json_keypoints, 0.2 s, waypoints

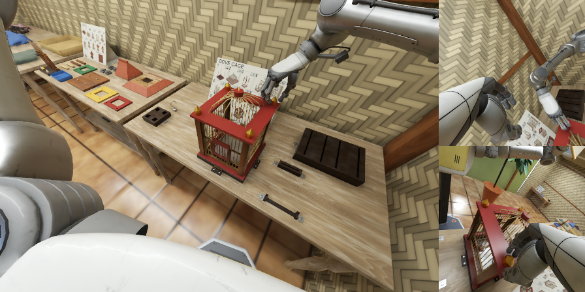R 645 -22 283, 1 1 -100, -39 92 0, 30, tips 15 27 134, 26 73 136, 7 74 135, -11 43 71. L 635 149 581, 22 -26 -94, -60 72 -34, 42, tips 14 -22 134, 25 -80 135, 7 -80 135, -11 -80 131. Base. Camera 130 24 584, 61 20 -77, 31 -95 0
{"right": {"points": [643.8, -22.6, 403.2, 655.3, -44.8, 283.2, 635.6, 1.2, 283.2], "thumb": [14.7, 27.2, 134.1], "index": [25.8, 73.4, 135.6], "middle": [7.0, 73.6, 135.4], "ring": [-10.6, 43.5, 71.5]}, "left": {"points": [608.1, 180.5, 693.6, 615.9, 171.7, 570.2, 653.2, 127.1, 591.3], "thumb": [13.9, -21.9, 133.8], "index": [25.3, -80.2, 135.3], "middle": [6.5, -79.7, 135.4], "ring": [-11.0, -80.2, 131.3]}, "base": [0.0, 0.0, 0.000]}

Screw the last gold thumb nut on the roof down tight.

{"right": {"points": [645.6, -20.4, 398.4, 661.3, -39.8, 278.4, 629.0, -1.4, 278.4], "thumb": [14.3, 26.5, 134.1], "index": [25.6, 74.1, 135.6], "middle": [6.7, 73.7, 135.5], "ring": [-10.6, 43.7, 71.5]}, "left": {"points": [608.0, 181.1, 693.8, 615.7, 172.3, 570.4, 653.1, 127.6, 591.5], "thumb": [13.4, -21.8, 133.8], "ring": [-11.1, -80.8, 131.3]}}
